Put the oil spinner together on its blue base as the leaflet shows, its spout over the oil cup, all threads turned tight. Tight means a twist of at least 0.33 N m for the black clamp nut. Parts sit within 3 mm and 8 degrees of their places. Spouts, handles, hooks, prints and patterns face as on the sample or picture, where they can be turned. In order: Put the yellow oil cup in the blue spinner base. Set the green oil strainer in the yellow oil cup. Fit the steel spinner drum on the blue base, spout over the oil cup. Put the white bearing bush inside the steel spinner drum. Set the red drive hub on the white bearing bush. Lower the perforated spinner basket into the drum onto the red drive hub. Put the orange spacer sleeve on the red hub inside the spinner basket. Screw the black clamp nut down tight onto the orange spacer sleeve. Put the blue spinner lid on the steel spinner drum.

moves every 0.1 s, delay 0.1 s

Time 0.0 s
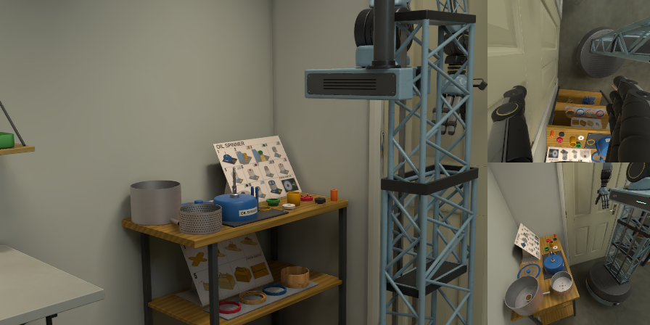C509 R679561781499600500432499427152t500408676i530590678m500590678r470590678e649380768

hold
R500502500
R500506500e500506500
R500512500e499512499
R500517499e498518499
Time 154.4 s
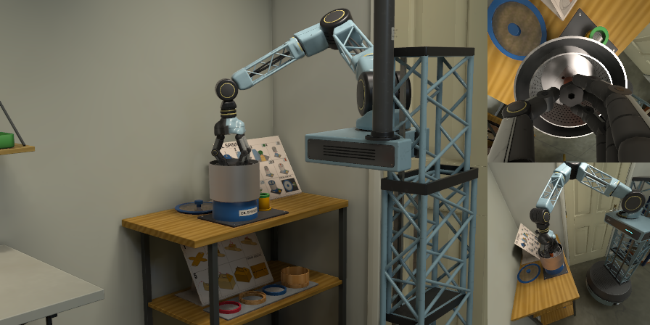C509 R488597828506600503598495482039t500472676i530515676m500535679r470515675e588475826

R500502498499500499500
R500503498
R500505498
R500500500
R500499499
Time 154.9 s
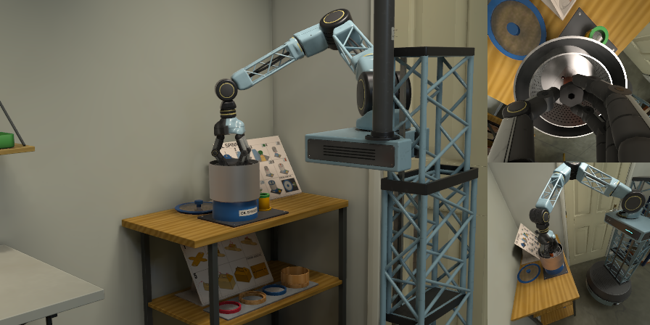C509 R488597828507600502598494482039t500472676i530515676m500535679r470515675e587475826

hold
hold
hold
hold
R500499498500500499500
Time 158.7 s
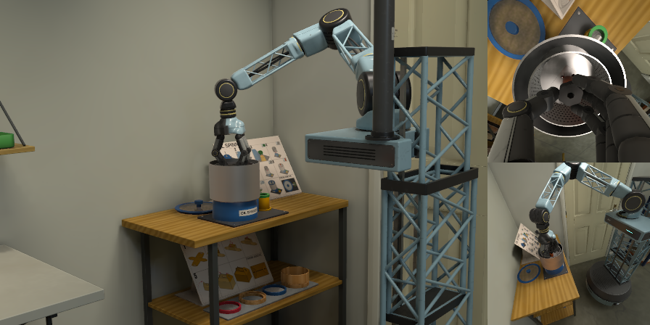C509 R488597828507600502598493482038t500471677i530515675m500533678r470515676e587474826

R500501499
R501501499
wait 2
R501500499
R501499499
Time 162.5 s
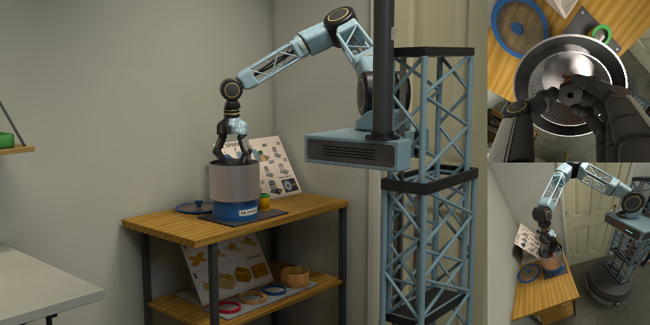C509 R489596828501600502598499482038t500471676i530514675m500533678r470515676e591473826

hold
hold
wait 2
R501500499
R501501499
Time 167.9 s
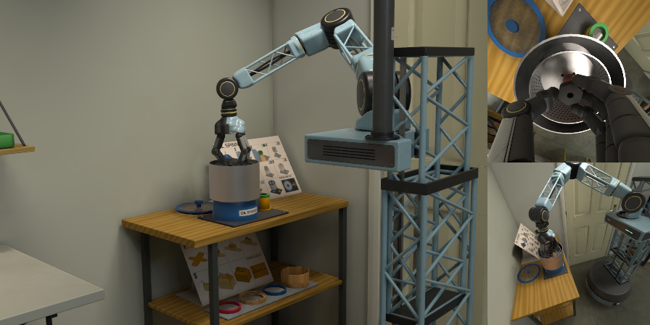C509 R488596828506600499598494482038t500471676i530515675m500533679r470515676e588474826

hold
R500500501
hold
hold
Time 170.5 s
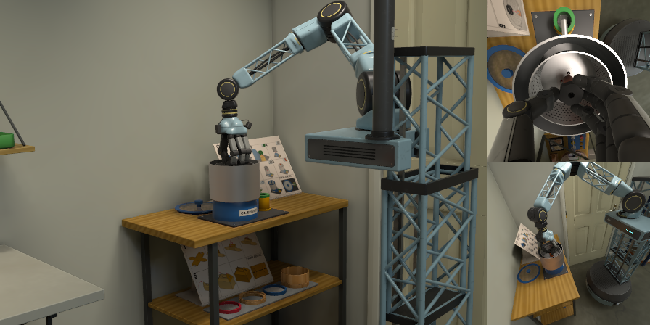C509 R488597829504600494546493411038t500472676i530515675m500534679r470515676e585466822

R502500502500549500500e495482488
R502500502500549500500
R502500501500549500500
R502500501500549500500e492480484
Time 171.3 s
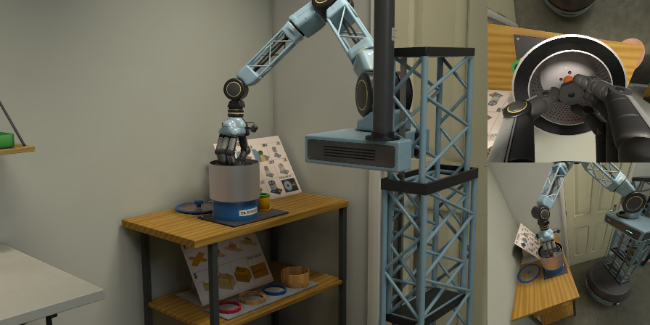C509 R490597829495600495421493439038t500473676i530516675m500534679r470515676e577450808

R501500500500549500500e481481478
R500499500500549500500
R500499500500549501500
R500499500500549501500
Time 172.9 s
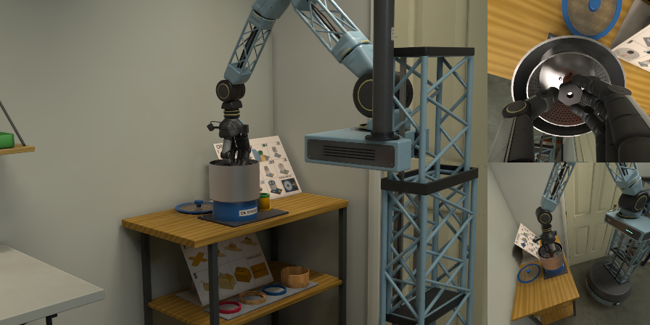C509 R489597827504600505563494578038t500471676i530514675m500532679r470515676e537438770

R498499504500557500500m500483495
R498499504501558500500
R498499505501558500500e480508486
R499499505500558500500
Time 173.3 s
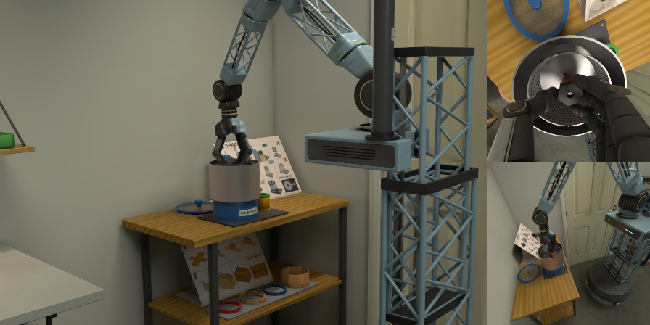C509 R488597827507600501600493507038t500471676i530514675m500533679r470515676e528441764

R500499505500555500500t500516495i500496499m500479495r500499500
R500499505500549500500
R500499504501531500500
R500499503500513500500
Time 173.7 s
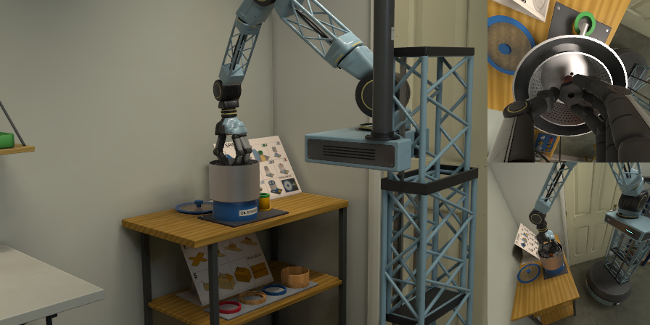C509 R488597828506600496579493439038t500473676i530515675m500534679r470515676e523444760

Ri500494498m500477494r500499500
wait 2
R501498502t500507498i500497499m500488498
Rt500501500i500501500m500500501r500501500
Rt500499500m500501500
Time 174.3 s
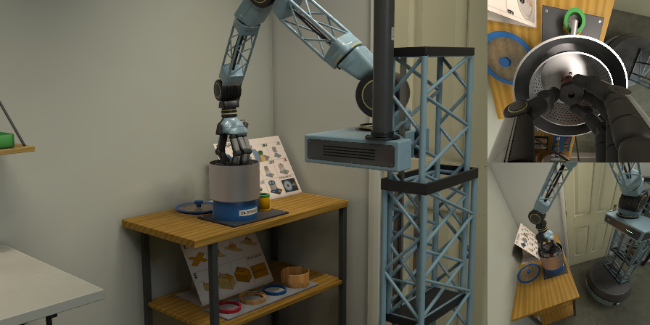C509 R488597828505600495575493435039t500473676i530515676m500535680r470514676e522444760

Ri500501500r500502500
Rt500499500i500501500m500500499r500502500
R500499500500498500500t500498500m500500499r500502500
R501498500500493500500t500495499i500505500m500503499r500507500
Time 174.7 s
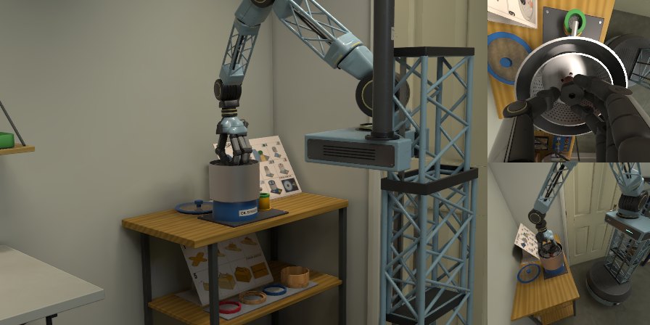C509 R488597829505600496575493435043t500471677i530516676m500538680r470515676e523444760

R501495500500485500500t500492499i500514501m500506498r500518501
R502490499501473500500t500491500i500517502m500507499r500522502
R502486498501462500500t500494500i500514502m500504499r500519502
R503490497501453501500i500508501m500499500r500508501
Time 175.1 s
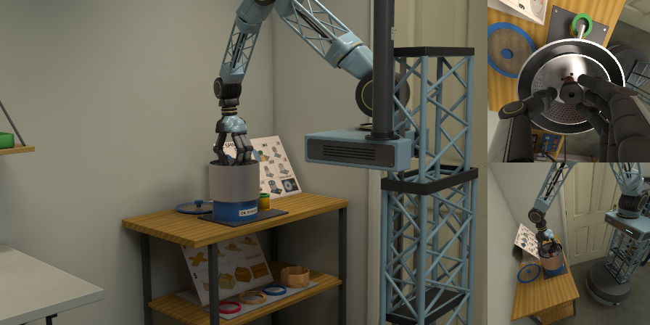C509 R488594829506600498590494458056t500464676i530530677m500543678r470533677e527440760

R503495498500449502500m500497500r500501501e525487514
R503500498500448502500i500502500m500496500r500498500e526490519
R501500499500448502500m500497500
R501500499499448502500m500497500
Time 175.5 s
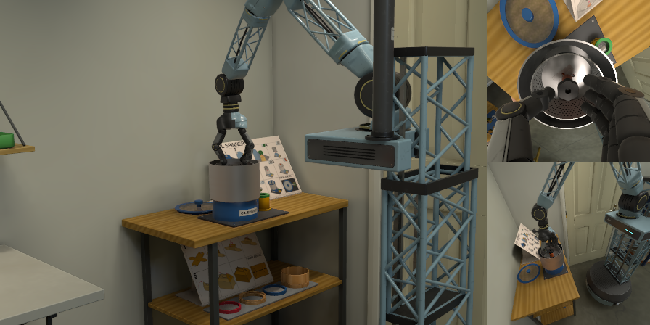C509 R489592828503600502593497537055t500462676i530535678m500540678r470537678e537436767

R500500500498448502500m500497500
R501500501499447501500m500496500
R501500501499446500500
R500500500499445500500
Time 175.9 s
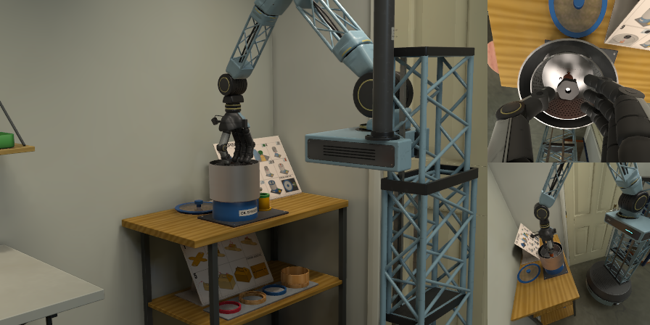C509 R489592828500600501550499587052t500462676i530535678m500537678r470536678e545435775

R500500501500445500500e522502523
R500500501500445500500
R500500500500446500500
R500500499500446500500
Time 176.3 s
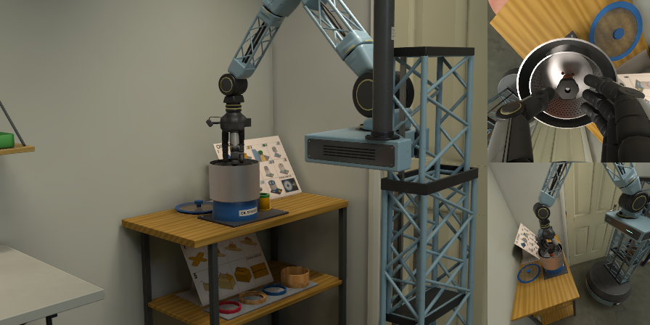C509 R489592828500600500474499596051t500462676i530535678m500536678r470536678e554436783

R500500500500446499500
R500500500500447499500
R499501500500448500500
R500501500500448500500e521510522
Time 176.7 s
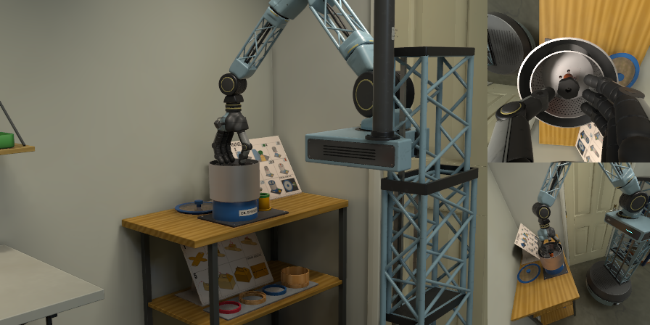C509 R489592828500600500414500551051t500462676i530535678m500536678r470536678e561438791

R500500500500447499500
R500500500500447499500
R500500499500448499500
R500500499500449500500
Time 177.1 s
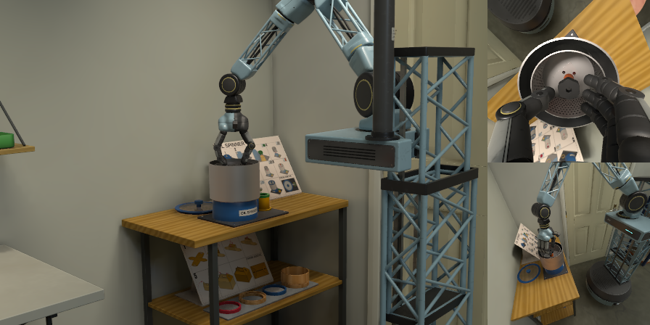C509 R489592828500600500402500478051t500462676i530535678m500536678r470536678e569443799

R500501499499450500500
R500501499499450500500e518515521
R500501499500450499500
R500500500500450500500
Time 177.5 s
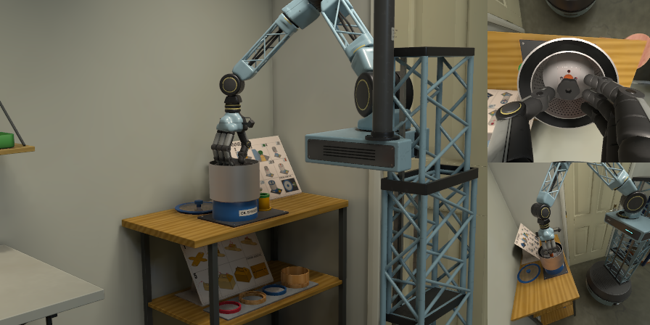C509 R489592828500600499441499419051t500462676i530535678m500536678r470536678e576448806

R500500499500450500500e516516518
R500500500500451500500
R501500499500451500500
R500502499500451500500e514518516
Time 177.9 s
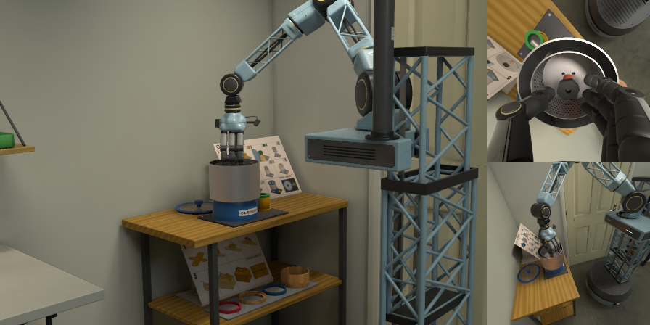C509 R489592828500600500509500400051t500462676i530535678m500536678r470536678e582454813

R500507500500451500500
R500512500500453500500
R500511500500461500500e507520514
R500507499501471500500e506515510
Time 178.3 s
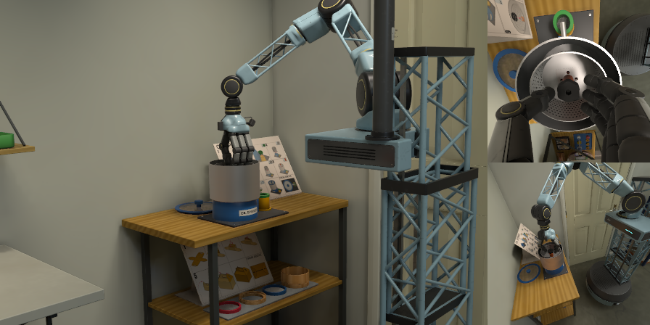C509 R489595828500600500570500428051t500462676i530535678m500536678r470536678e586463820

R501504500501483500500
R500502500500491500500
hold
R500500500
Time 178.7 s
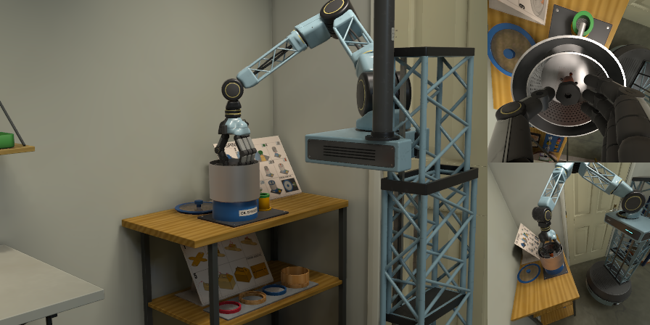C509 R489597828500600500584500446051t500462676i530535678m500536678r470536678e588466821

R500499500500500500500
hold
R500500500
Rt500503500i500498500m500497500r500498500
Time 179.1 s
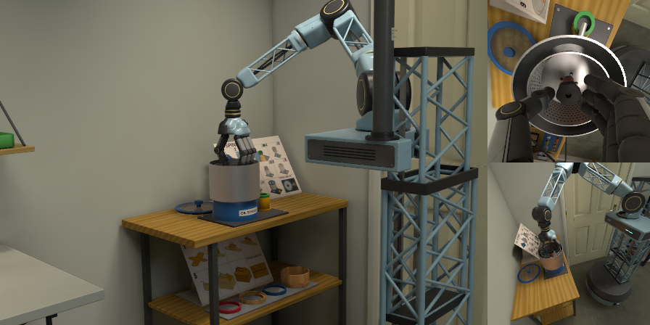C509 R489597828500600500584500446051t500462676i530535678m500536678r470536678e588466821

Rt500506500i500495500m500494500r500495500
R500501500t500509500i500492500m500491500r500491500
R499501500t500511500i500489500m500489500r500489500
Rt500500499i500489500m500492500r500488500
R499500501t500499499i500489500m500500499r500488500
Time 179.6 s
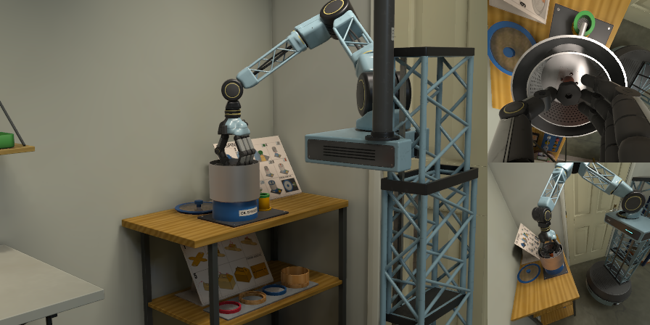C509 R489597828500600500584500446040t500468677i530527678m500531679r470527678e587466821

R498501501500503500500i500489500r500488500
R498501501500513500500t500508498i500501499m500494498r500501499
R499500501500525500500t500515497i500501499m500489498r500501499
R500499501500537500500t500520495i500499498m500485497r500500498
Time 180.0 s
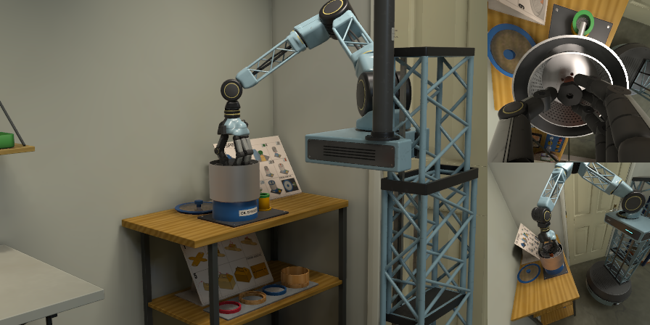C509 R489597828501600500577499437040t500469675i530518677m500532679r470518678e585464820

R500500501500544501500r500497498e490485489
R501499500500548501500i500496498m500483496r500496498
R502499499500548500500t500516495m500482496e489484487
R501500499500548500500
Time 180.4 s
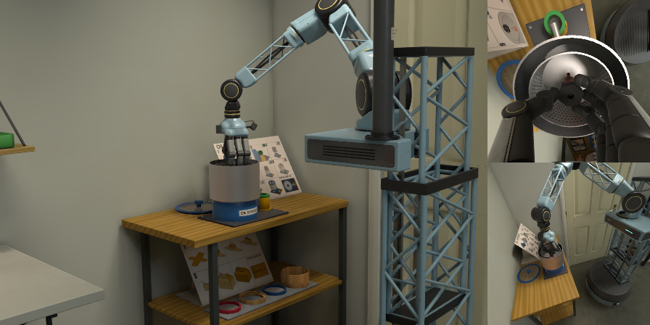C509 R489597829500600499525499403038t500472675i530516676m500533679r470516675e581458815

R501499499500549500500i500499500
R501499499501549500500
R501499499501549500500e486485484
R501499499500550500500
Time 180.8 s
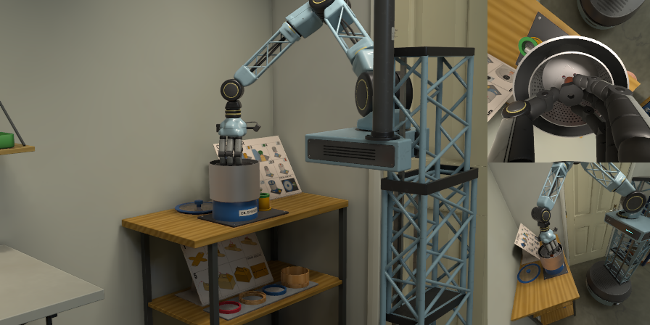C509 R489597829501600499458500409038t500472676i530515675m500533679r470516675e575451809

R501499499500550501500
R501499499500550500500
R500499498500551500500
R500499499500552500500m500480495
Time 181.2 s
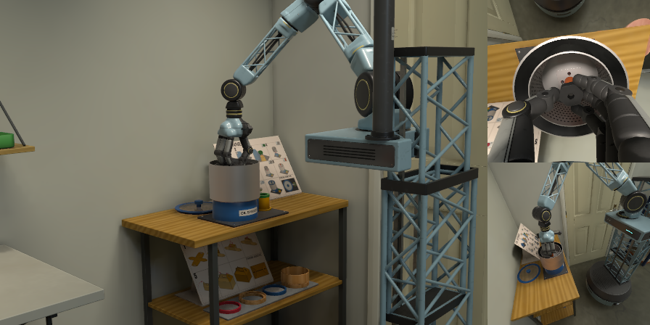C509 R490597828500600499409499460038t500472676i530515675m500534679r470516675e568446802

R500499499501553500500
R499499499501553500500
R499499499500553500500e482491481
R499499500500552500500
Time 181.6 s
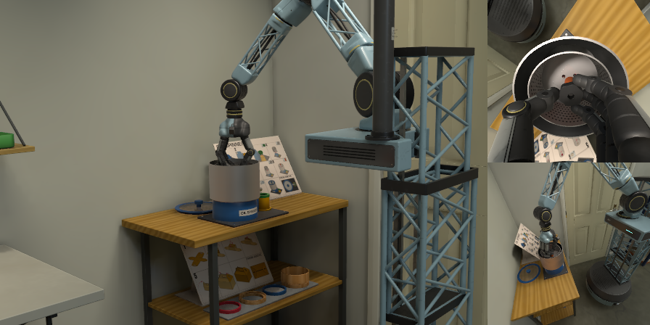C509 R490598828499600500406500533038t500472676i530515675m500534679r470516675e560441793

R499499500500552500500
R499499500500554500500
R499499500500555500500
R499498501500555500500
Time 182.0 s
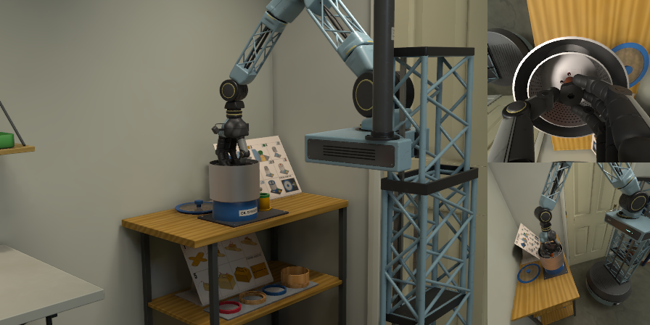C509 R490598827499600500455500589038t500472676i530515675m500534679r470516675e552439785

R499499501500555500500e482497481
R499499501500555501500
R499498502500556501500
R499499502500556500500
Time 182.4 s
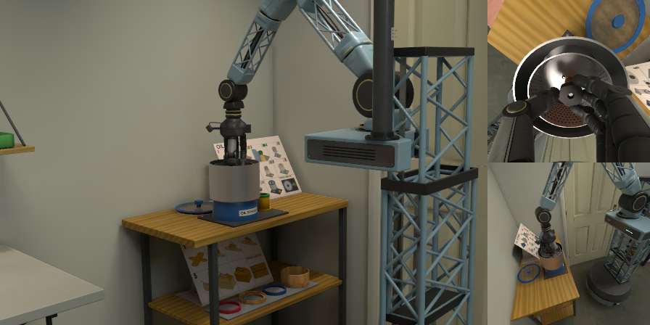C509 R489598827499600500531500595038t500472676i530515675m500533679r470516675e544438777

R499499502499555500500
R500498502499555500500
R500499502500555500500e481502482
R500499502500555500500
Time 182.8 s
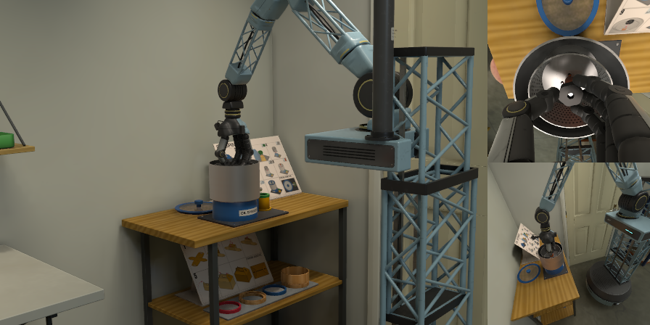C509 R488598827500600500593500536038t500472676i530515675m500533679r470516675e535439769

R501498502500555500500
R501499502500556500500
R501499502500556500500
R502498502500555501500
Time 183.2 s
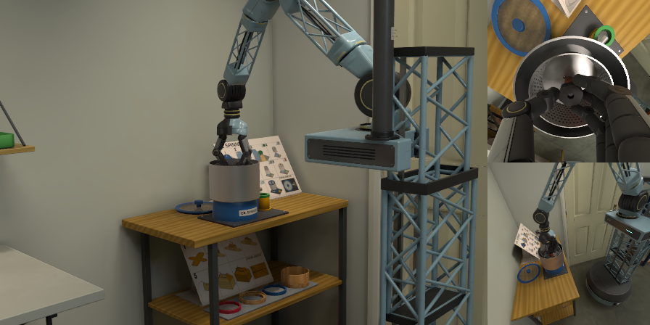C509 R488598828501600500594499467038t500472676i530515675m500533679r470516675e526441761

R502499502500553501500
R502499501500548500500
R501499501500531500500
hold
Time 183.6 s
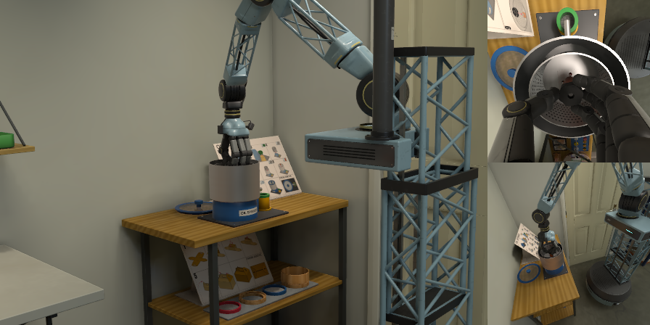C509 R489598828501600500550499413038t500472676i530515675m500534679r470516675e520444755

R501498500
hold
hold
Rt500508498m500490498e497501494
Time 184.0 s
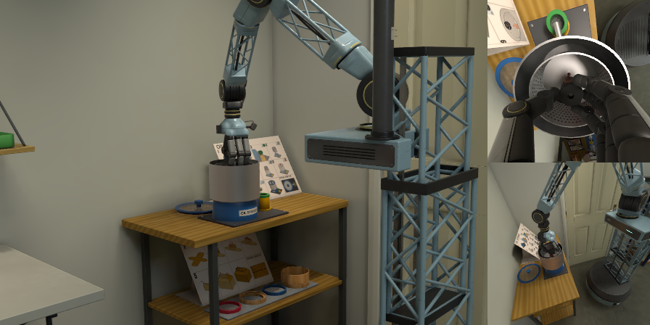C509 R489598829501600500546499411038t500472676i530515675m500534679r470516675e520444755

Rt500501500m500500501
Rt500499500i500501500m500501500r500501500
R501498500
Rt500499499i500502500m500500499r500502500
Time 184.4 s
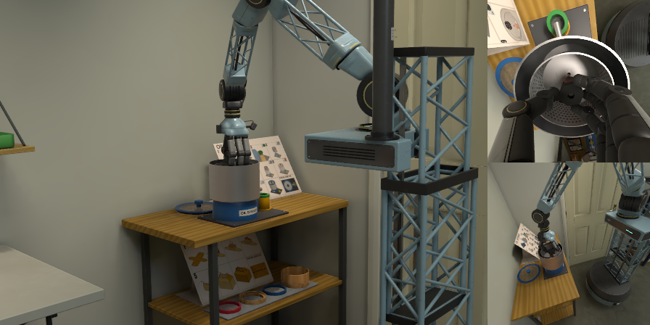C509 R489598829501600500546500411042t500471676i530516675m500536680r470516675e519444754

Ri500502500m500501499r500502500
R500498500500494500500t500495499i500506500m500504499r500507500e496501494
R500496500500486500500t500491500i500515502m500506499r500515502e494502491
R500491499500475500500t500491500i500516502r500516502e499497492
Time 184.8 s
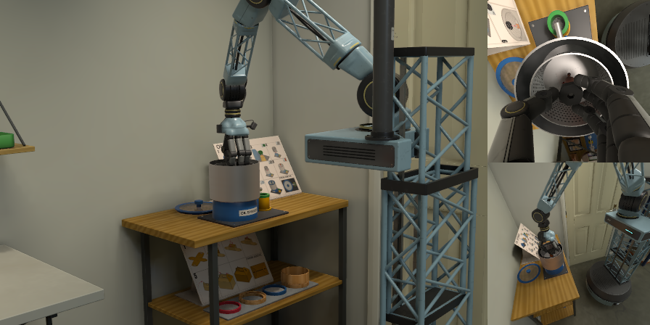C509 R489597829500600500551500414046t500468676i530519675m500538679r470520675e517445752

R501488498500467500500t500495500i500513502m500502499r500512502e510490499
R502489499501459500500i500508501m500498499r500507501e517486507
R502494499501452499500m500497500e520487513
R501499499500448499500m500497500
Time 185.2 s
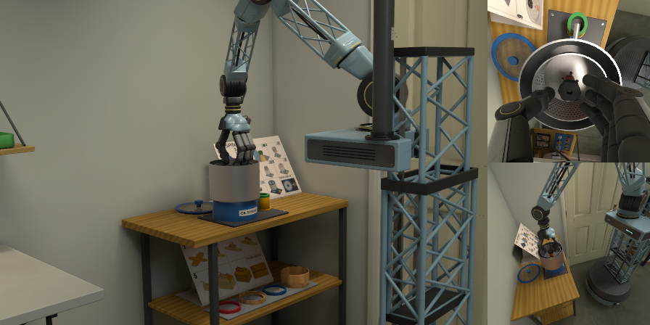C509 R489593828500600501586500450055t500462676i530534678m500540678r470534678e523440754

R500500499500448500500m500497500
R501500500500448500500m500497500
R500499500500447500500
R500499500500447500500
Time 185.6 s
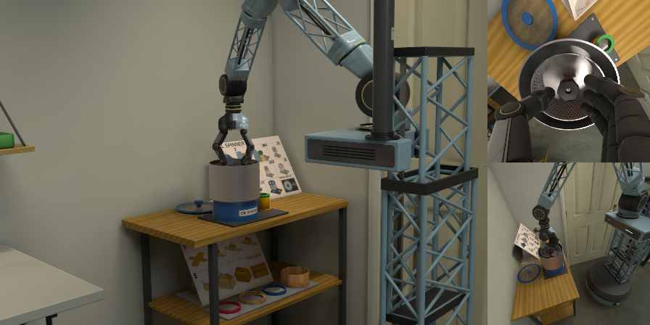C509 R489593828500600501597500522052t500462676i530535678m500537678r470535678e531437761

R500500501500447500500
R501500500500446500500
R500500500500445500500
R500499500500445500500
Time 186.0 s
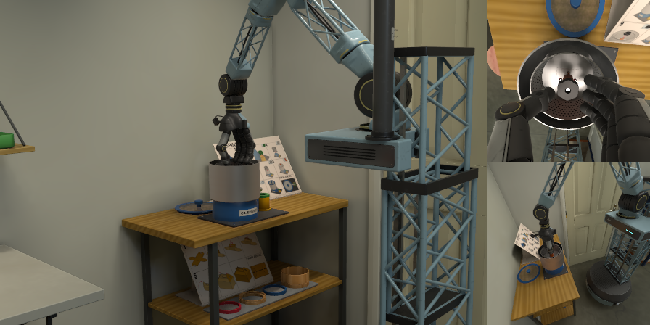C509 R489593828500600500554500584051t500462676i530536678m500536678r470535678e539436769

R500499501500445500500
R500500501500445500500
R500501500500445500500
R500501500500445500500
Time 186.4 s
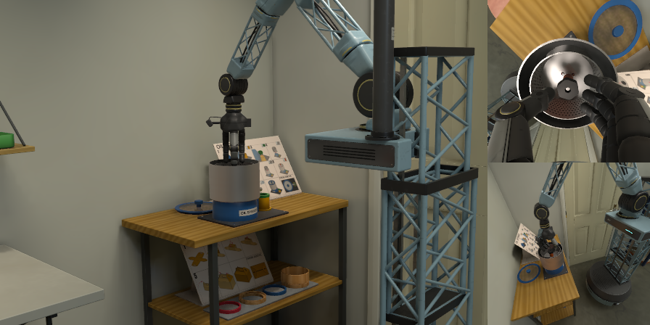C509 R489593828499600500468500595051t500462676i530536678m500536678r470535678e547435776

R500500500500445500500e520503521
R500500500500445499500
R500500500500445499500
R500500499500445500500
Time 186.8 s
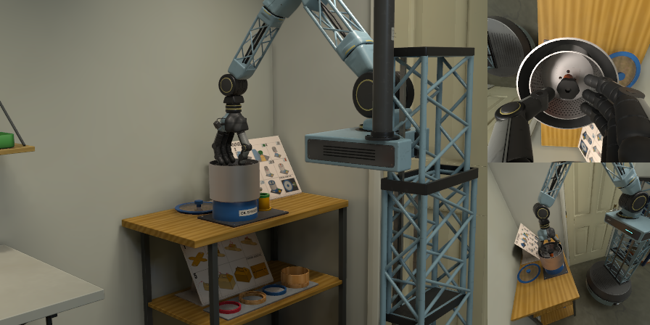C509 R489593828500600500415500553051t500462676i530536678m500536678r470535678e554437784

R500500500500446500500
R500500500500447500500e520507521
R500500499500447500500
R500500499500448500500
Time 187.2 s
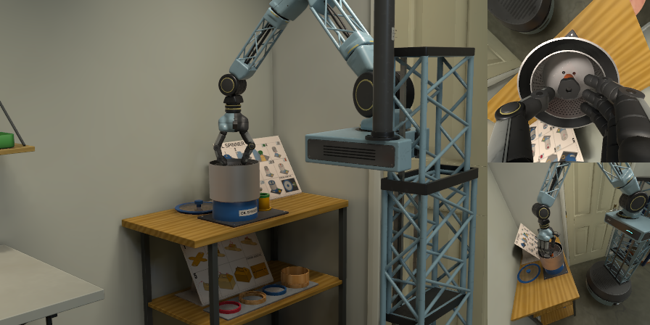C509 R489593828500600499402500478051t500462676i530536678m500536678r470535678e562439792

R500501499500448500500
R500501500500448499500
R500500500500447499500
R500500499500448500500
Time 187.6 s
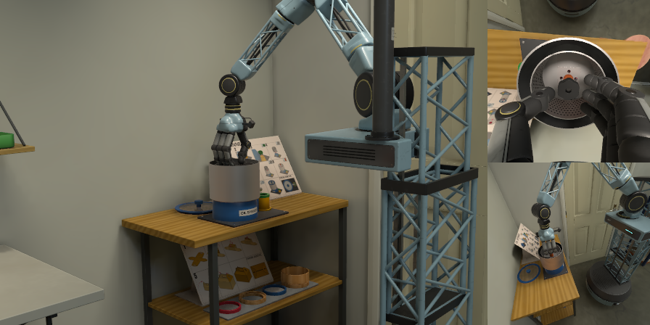C509 R489593828501600500444500417051t500462676i530536678m500536678r470535678e569443800

R500501499500449500500e519513520
R501505500500449500500
R500510500500449500500
R500512500500455500500
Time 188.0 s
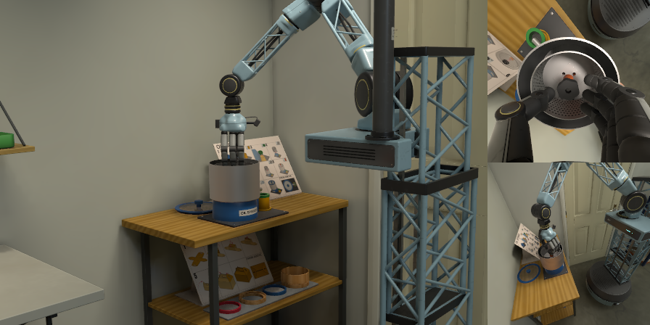C509 R489594828501600500514500401051t500462676i530536678m500536678r470535678e576450808

R500509499500464500500
R500505499500477500500
R500503499500487500500
R500501500500494500500
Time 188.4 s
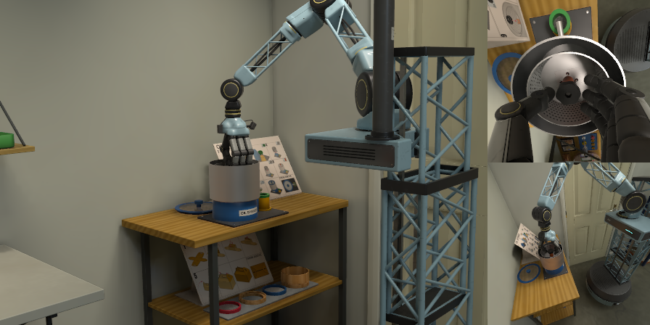C509 R489597828500600500557500418051t500462676i530536678m500536678r470535678e578454812

hold
hold
hold
hold
